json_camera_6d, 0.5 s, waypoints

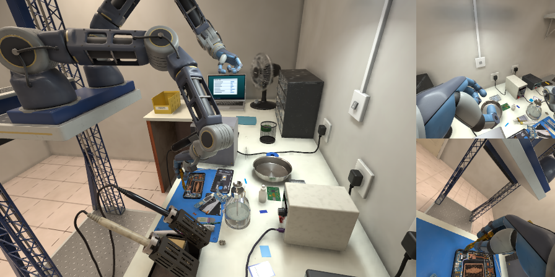R -86 127 681, -9 87 48, -80 -36 49, 3, tips 12 30 106, 20 47 105, 4 43 102, -9 32 49. L 79 -245 757, -10 95 -30, -98 -4 21, 13, tips 15 -21 90, 14 -58 91, 5 -37 62, -9 -34 55. Camera 516, -6 -89 -45
{"right": {"position": [-0.086, 0.127, 0.681], "rotation": [-0.599, 0.341, -0.724, -0.796, -0.356, 0.490], "gripper": 0.003, "thumb": [0.012, 0.030, 0.106], "index": [0.020, 0.047, 0.105], "middle": [0.004, 0.043, 0.102], "ring": [-0.009, 0.032, 0.049]}, "left": {"position": [0.079, -0.245, 0.757], "rotation": [-0.189, -0.309, -0.932, -0.977, -0.035, 0.210], "gripper": 0.013, "thumb": [0.015, -0.021, 0.090], "index": [0.014, -0.058, 0.091], "middle": [0.005, -0.037, 0.062], "ring": [-0.009, -0.034, 0.055]}}

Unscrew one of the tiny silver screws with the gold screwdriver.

{"right": {"position": [-0.086, 0.116, 0.676], "rotation": [-0.646, 0.333, -0.687, -0.758, -0.384, 0.528], "gripper": 0.000, "thumb": [0.012, 0.032, 0.105], "index": [0.018, 0.042, 0.103], "middle": [0.004, 0.045, 0.103], "ring": [-0.009, 0.032, 0.050]}, "left": {"position": [0.077, -0.242, 0.755], "rotation": [-0.192, -0.312, -0.930, -0.977, -0.033, 0.212], "gripper": 0.014, "thumb": [0.015, -0.021, 0.090], "index": [0.014, -0.057, 0.091], "middle": [0.005, -0.037, 0.062], "ring": [-0.009, -0.034, 0.055]}}
